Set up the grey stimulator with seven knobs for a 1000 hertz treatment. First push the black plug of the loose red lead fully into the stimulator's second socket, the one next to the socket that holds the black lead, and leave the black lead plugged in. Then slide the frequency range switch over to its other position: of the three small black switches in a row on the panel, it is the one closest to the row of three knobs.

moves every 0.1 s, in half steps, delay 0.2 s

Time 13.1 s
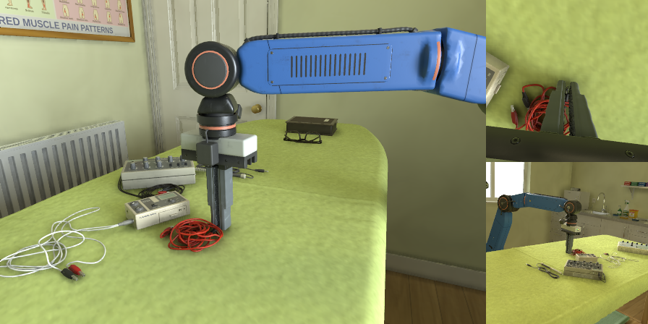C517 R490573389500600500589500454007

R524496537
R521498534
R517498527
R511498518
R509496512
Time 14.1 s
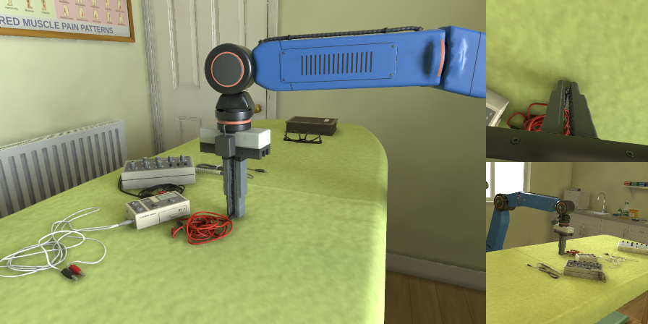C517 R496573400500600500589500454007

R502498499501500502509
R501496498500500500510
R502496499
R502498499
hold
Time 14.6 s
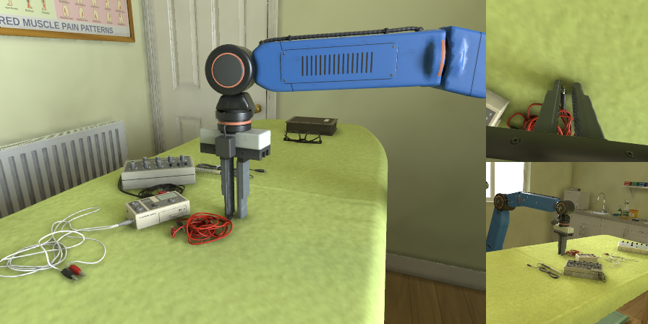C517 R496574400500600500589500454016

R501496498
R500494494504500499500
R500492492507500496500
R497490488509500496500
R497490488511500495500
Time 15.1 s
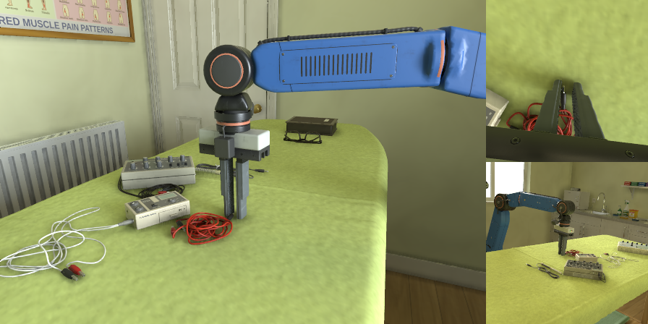C517 R495573399502600503589500454017

R497490490509500496500
R498492494507500496500
hold
hold
hold
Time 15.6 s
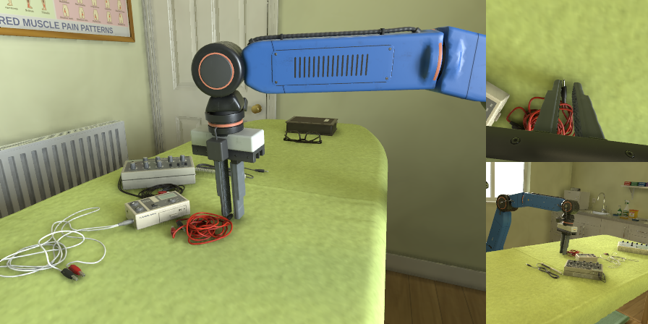C517 R494572398505599510589500454017

hold
R501496498500496500500
R501496498500492500500
R499498498500486500500
R497498497501482502500
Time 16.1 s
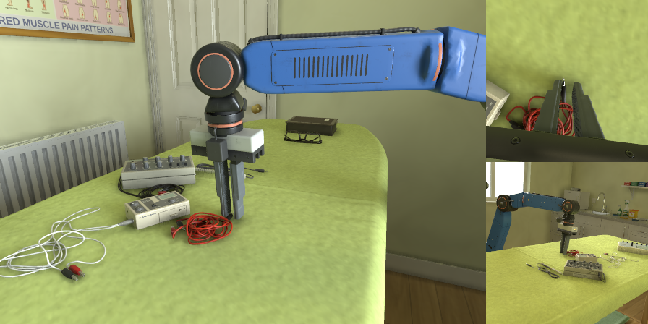C517 R494572398505599510590500456017

R495500497501484502500
R497498497500486500500
R499500496
R500498494498496501500
R500498494
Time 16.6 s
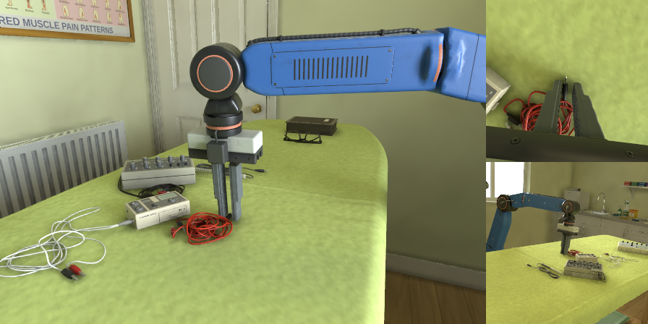C517 R493573397504599510595500468017

R500496494
R500496494
hold
hold
hold
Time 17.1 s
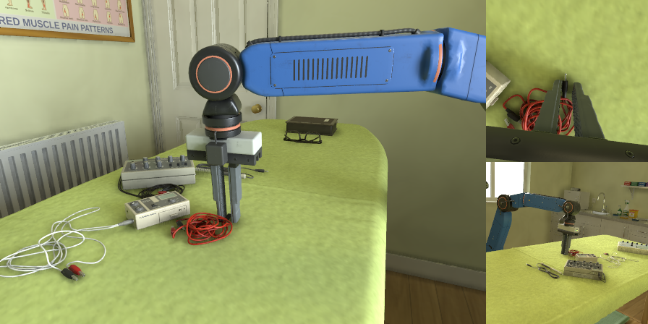C517 R493573396503599510595500468017

R502496499500500500483
R502498499
hold
hold
hold
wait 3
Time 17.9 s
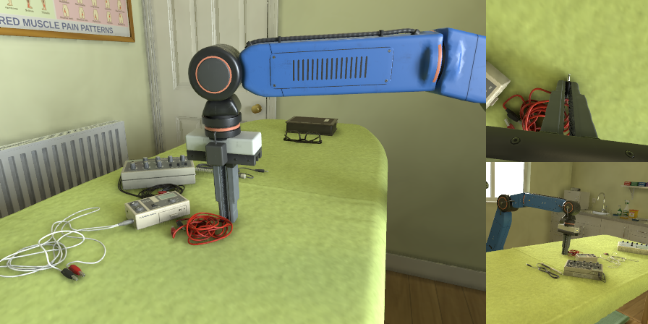C517 R493573396503600509595500468007

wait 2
R502490499
R502480499
R502460499501502504500
R500440500501508510500
R495416503499518521500
R489398507496530534500
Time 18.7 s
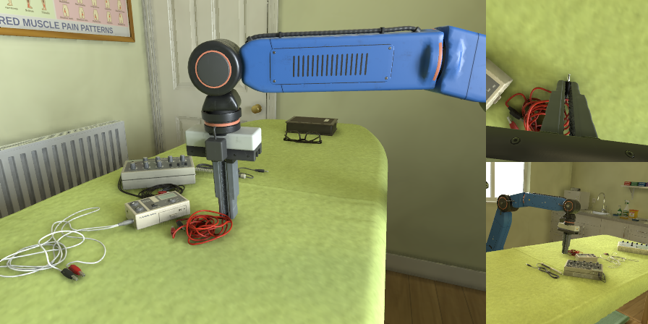C517 R492568396502600510594501467007

R484376510492542550500
R482362511489552563500
R485352514485554568500
R488348516479554570500
R488348516473552571500
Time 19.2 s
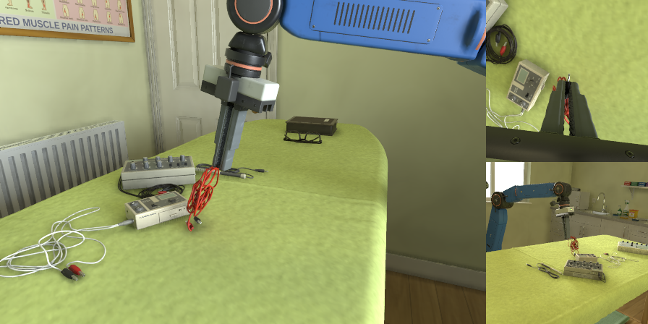C517 R488539398466594509570532437007

R482354517468550568500
R466378519458548561500
R442408521448544553500
R411448525437540543500
R388478531430536533500
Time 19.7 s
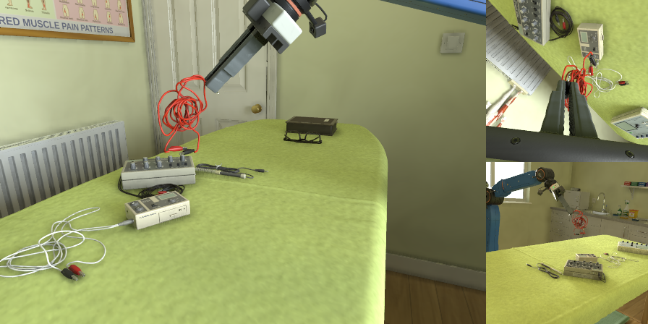C517 R482505403424565511513532406007

R374500539424534526500
R372508548419534523500
R374512557417532524500
R379516567419532521500
R385518575419532521500
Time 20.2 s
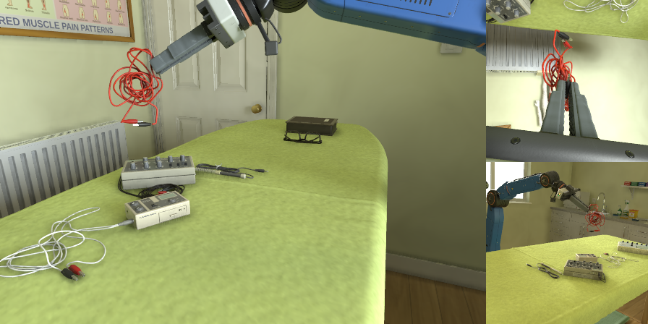C517 R452502413412548502479466408007

R391522582419532521500
R400526592421530521500
R411532593426528517500
R427544591439520512500
R445558582453512504500
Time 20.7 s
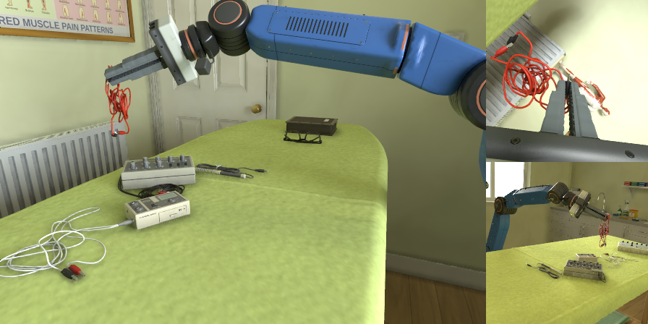C517 R423509435405531499471412463007

R466574575470500495500
R479584563485492489500
R491592560495486487500
R497592559498484484500
R508582562498480484500
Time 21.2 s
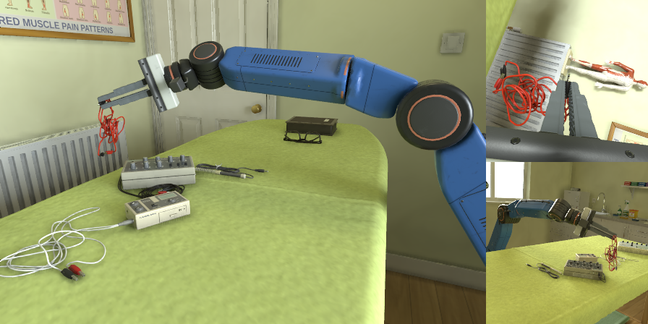C517 R411528455406533493468406493007

R517570566496480486500
R527556563495480489500
R533548554496482491500
R537548538494484493500
R536550520495486495500
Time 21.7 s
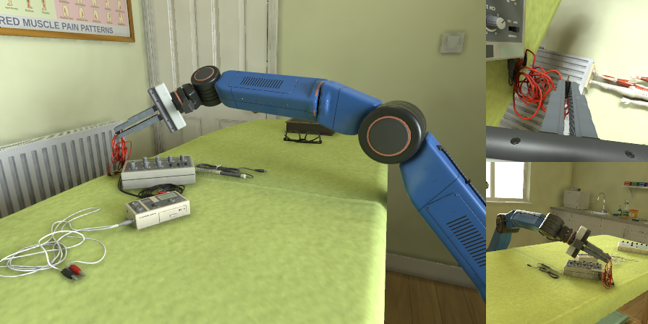C517 R415549472413543476458410490007

R531548500495488497500
R527542491495490497500
R519534485
R514524484
R511512485
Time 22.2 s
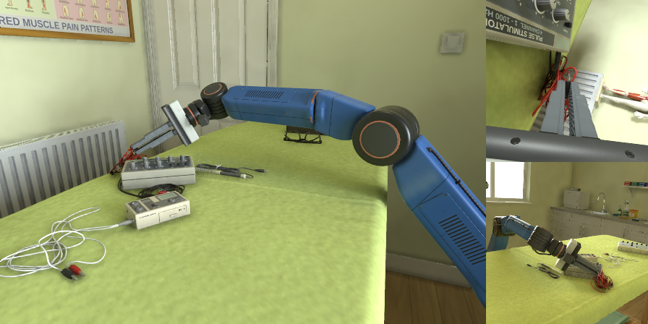C517 R422562474418545465456411490007

R506506492
R503502495
hold
hold
hold
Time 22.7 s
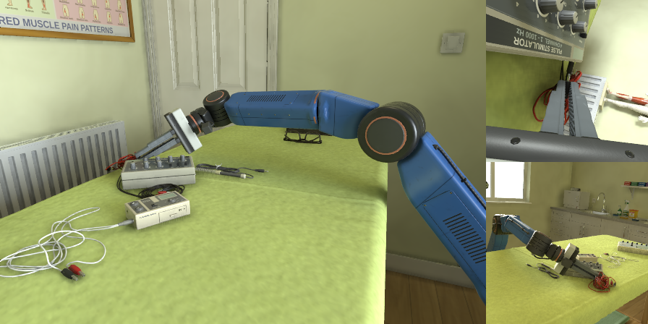C517 R424566472418545465455411490007

hold
hold
hold
hold
hold
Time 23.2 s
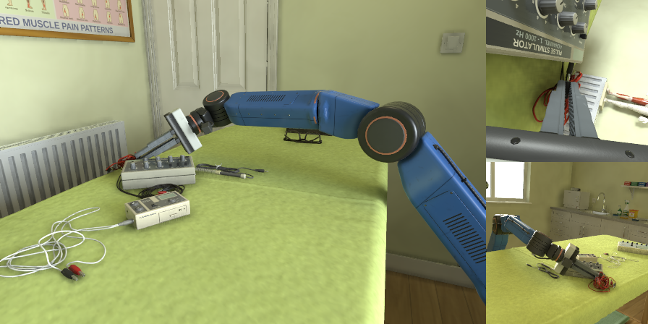C517 R424566472418545465455411490007

R503496497
R504496493
R505498486
R506498484
R506498484
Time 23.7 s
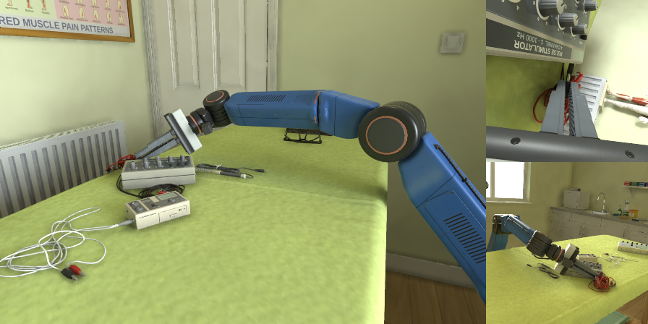C517 R424566471418545465455411490007

R507496486
R505498488
R504496491
R502494493
R502494493
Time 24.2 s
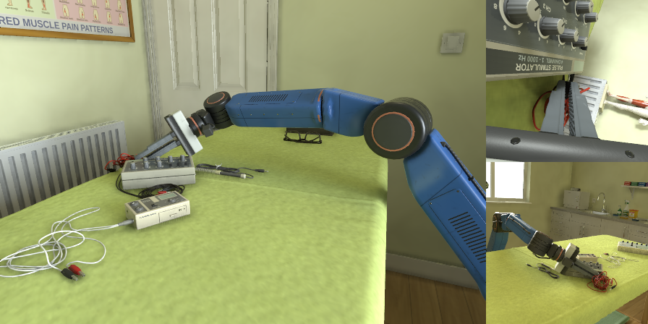C517 R425567468418545465455411490007

hold
R503496495
R503496495502498501500
hold
R501496498
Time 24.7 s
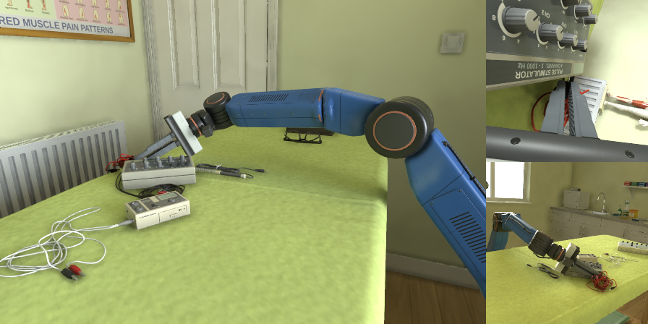C517 R425567467418545465456411489007

hold
R501498498
hold
R501498498502500499500
hold
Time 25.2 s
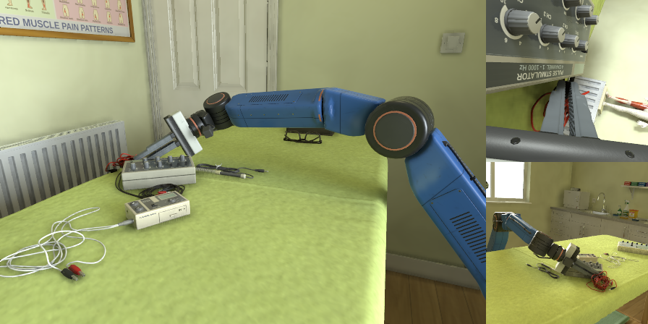C517 R425567467418545465456411489007

hold
hold
hold
R503500495502500499500
R503502495504500501500
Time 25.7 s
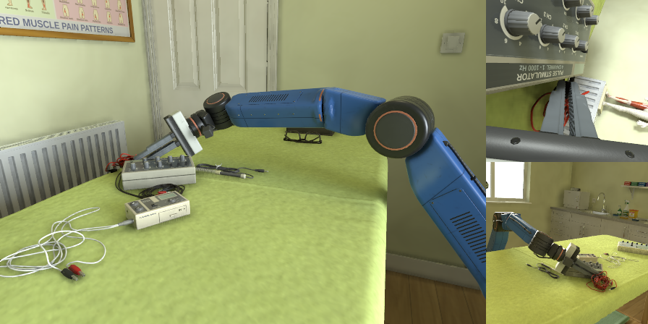C517 R425567467418545465456411488007

R502504493504500501500
R500506494506500500500
R502508493
R502510491506498498500
R502510491506498498500
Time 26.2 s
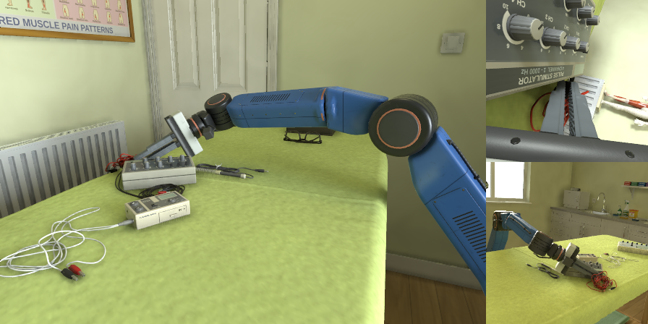C517 R425566466417544467458410486007

R502512491
R502514491505498497500
R501516489507498496500
hold
R501516489
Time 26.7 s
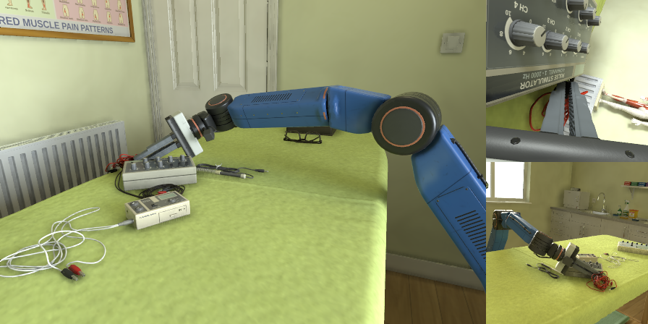C517 R425566466416544468459410485007

R501518489
R501518487
R501518489
R501518487
R501518487
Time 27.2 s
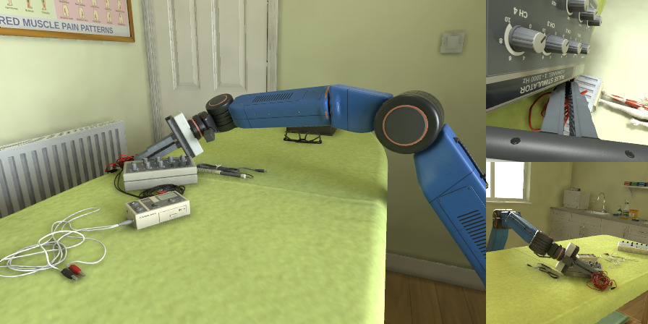C517 R425566465416544469459410484007

hold
hold
hold
hold
hold
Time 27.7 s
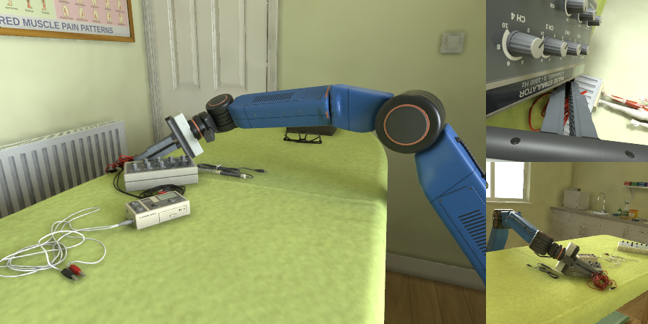C517 R425566464416544469459410484007

hold
hold
R500518494505496495500
R500518492505494495500
R500518492503492495500
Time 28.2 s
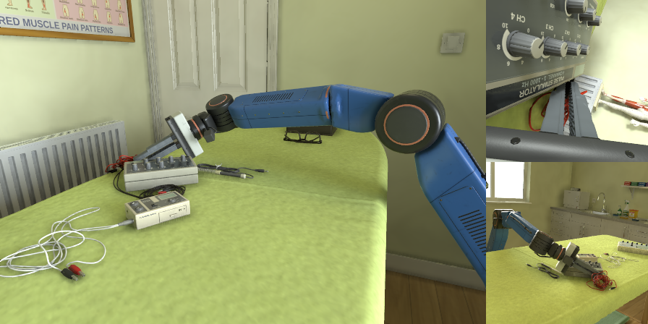C517 R425566464416544469459410484007

R500520492503492495500
R498520492505492495500
R498522492507490494500
R498522492505490495500
R500524492
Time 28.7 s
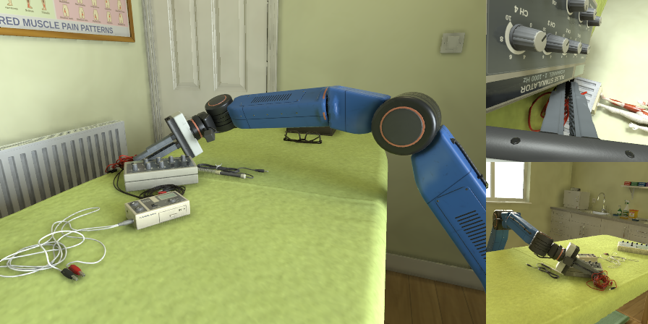C517 R425566464417544465460410483007

R500524492505496495500
R500524492507496494500
R500524492
R500524492
hold
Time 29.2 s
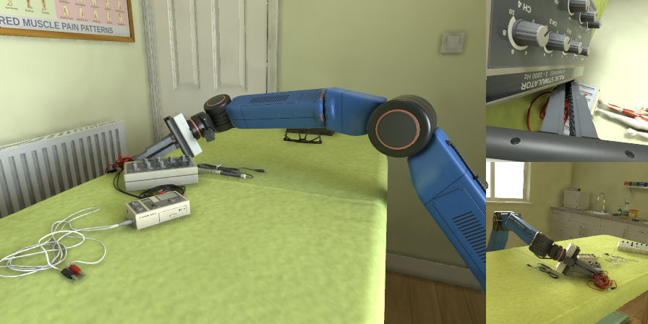C517 R425566463418543462461410482007

R501524489
hold
hold
hold
hold
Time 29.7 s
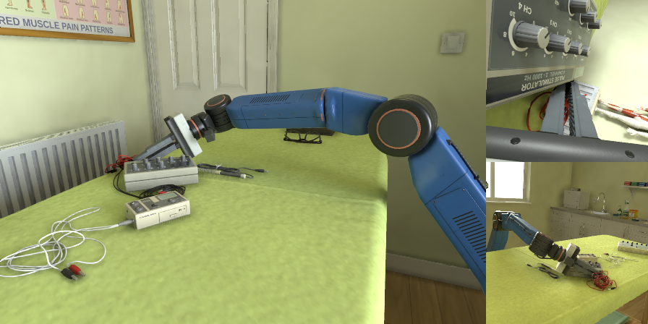C517 R425566463418543463461410482007

hold
hold
R500526492
hold
R500526492
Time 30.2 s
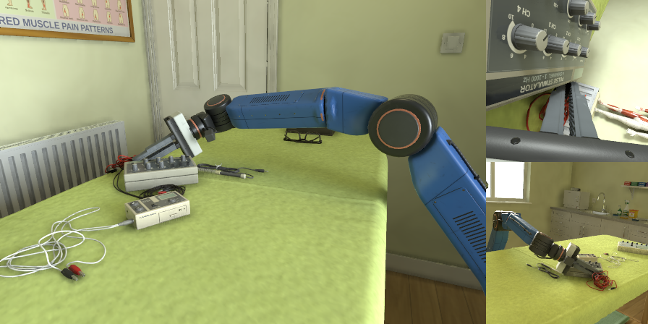C517 R425566463418543462461410482007

R499526490
hold
R499526490
R499526490
R501526487
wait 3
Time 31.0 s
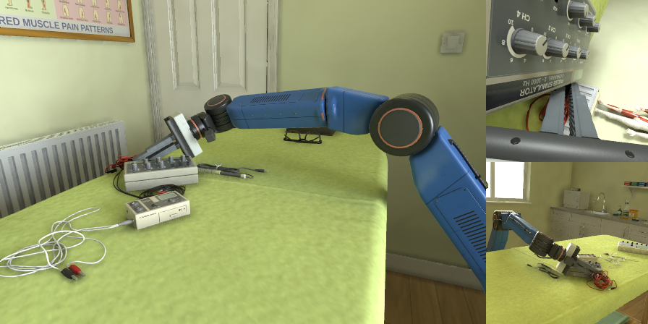C517 R426566462418543463461410482007

hold
R500524492
R500522492504496493500
R500520494502496493500
R501516496500496494500
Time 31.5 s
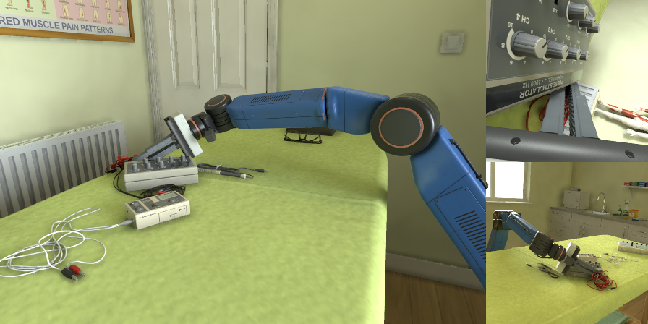C517 R426566462418543463461410482007

R501512498498498494500
R502508499498498494500
R504504499499500496500
R504500499501500498510
R503498497
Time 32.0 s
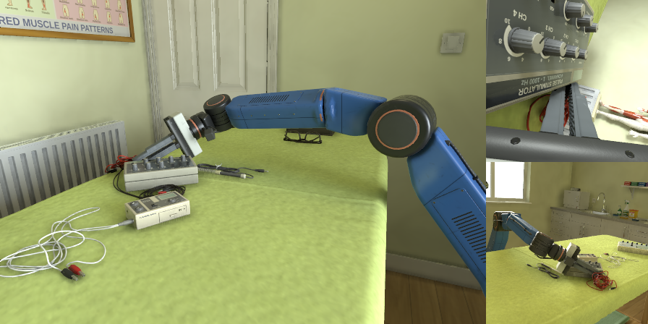C517 R426566462419543461460410485007

R503498497501498498500
hold
R504494499
hold
R506490500
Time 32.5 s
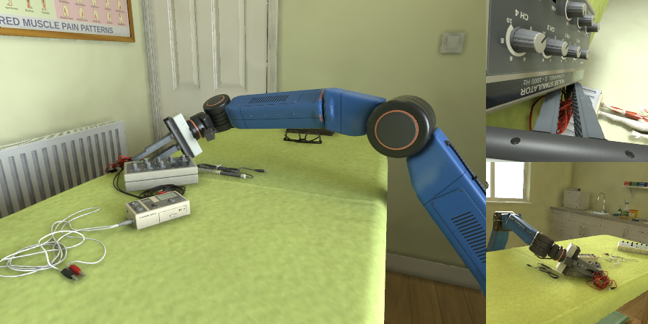C517 R426567462419544460459410484017

R512488505
R521482509502500499504
R529474515503504495500
R536464520508506490511
R543454516515508479500
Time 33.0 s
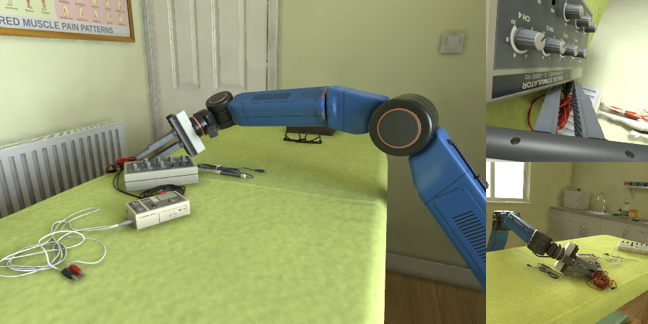C517 R430563464420546462457411484025

R551450505526508473500
R564454485539506469500
R579464469552500468500
R596474448564490469500
R608486439572480473500
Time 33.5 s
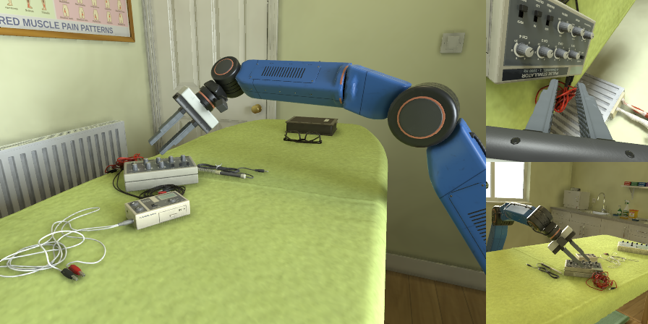C517 R444554463431570481438430464028

R612488432576474474500
R609490434574472477500
R594502440565472479500
R575516454553476482500
R546536471536484487500
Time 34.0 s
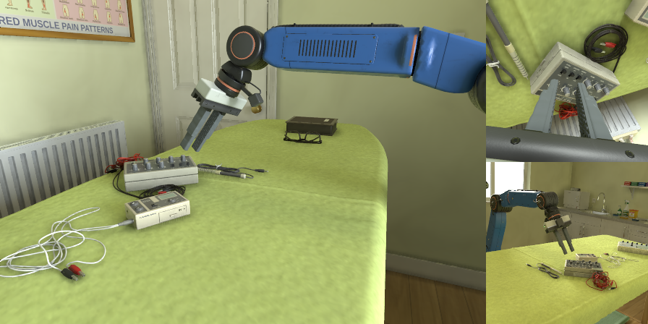C517 R470552447447583519442481421028

R523550486521492493500
R502556499509496496500
R489544507
R480528520500496500500
R478512526500492500500
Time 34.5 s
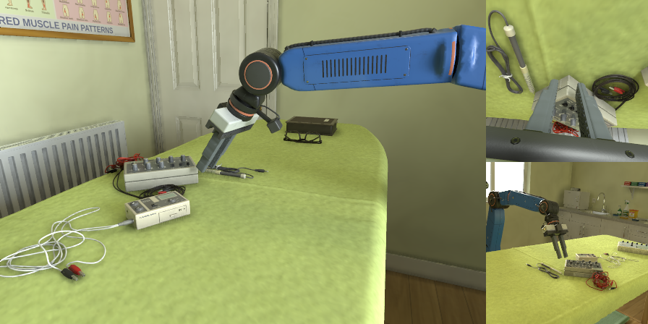C517 R475564444451582530449500414028

R479502532500488500500
R485494537500484500500
R486494541501480502500
R486494541501476502500
R485494539501476502500
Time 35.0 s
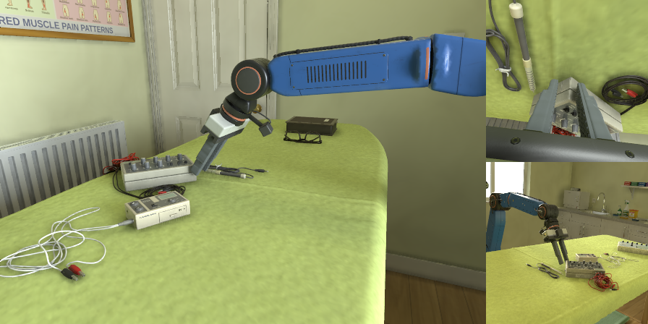C517 R469566454447582522461500408028

R483494539500476500500
R482496536500476500500
R482496534501476502500
R485496529501480502500
R489494520501484502500
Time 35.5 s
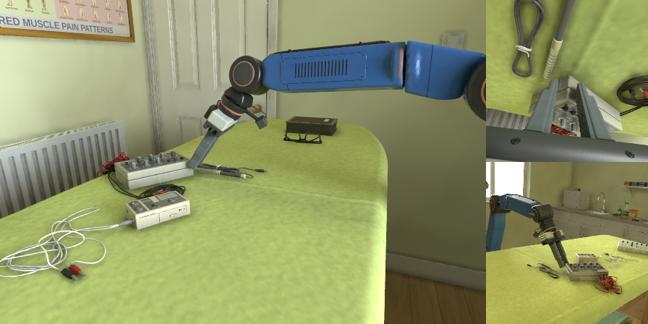C517 R465566463444582511481500402028

R501490510
R513482501500500500488
R516472492500514500500
R514466484500526500478
R504458474500542500500
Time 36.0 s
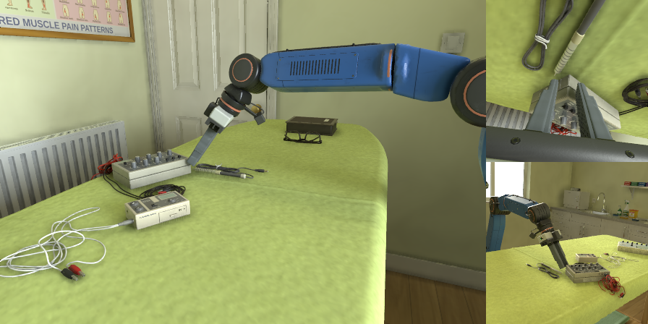C517 R465564465443582509484500401017

R491456471500552500495
R475460467502552499500
R469468467502544499500
R463482470500530500500
R465492476500516500500
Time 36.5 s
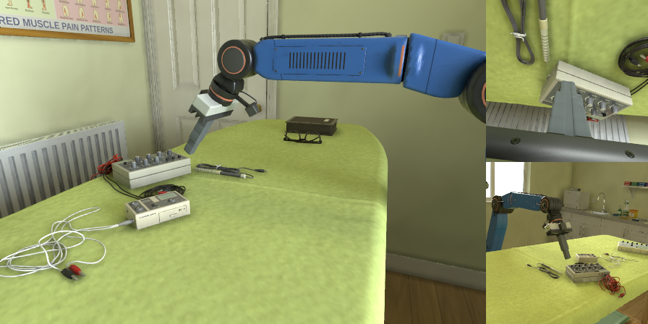C517 R461555458452582531447500415000

R471498483500506500500
R480498489
hold
R499496498
hold
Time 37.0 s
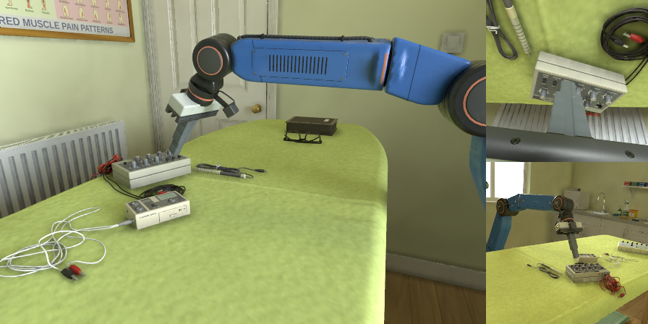C517 R454555454454582534441501420000

hold
R501498502500504500500
R497500505500508500500
R490506509500514500500
R487510514500520500500
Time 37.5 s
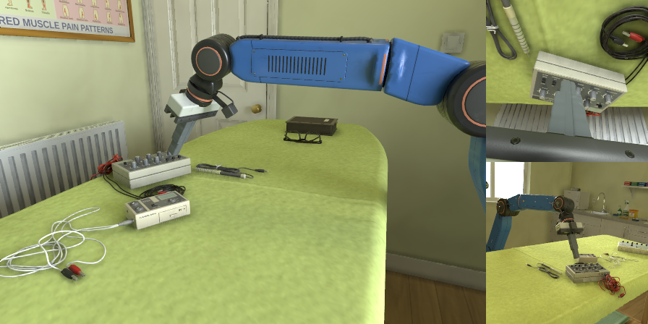C517 R453555455455582536438500421000

R485514514500520500500
R485512514501516502500
R487508512501510502500
R492502510
R496498507
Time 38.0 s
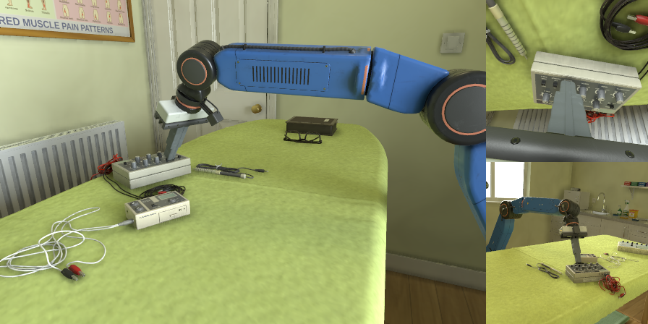C517 R449560459460582542427500431000

R496496507500500500500
R494496508
R494496508
R495496505
R497496505
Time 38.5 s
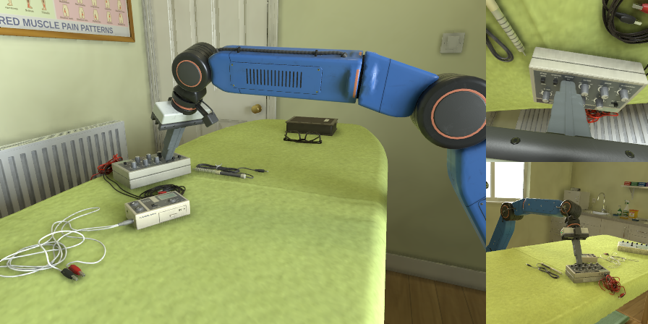C517 R447560461460582542427500431000

R497496503
R499496502
R501496502
hold
hold
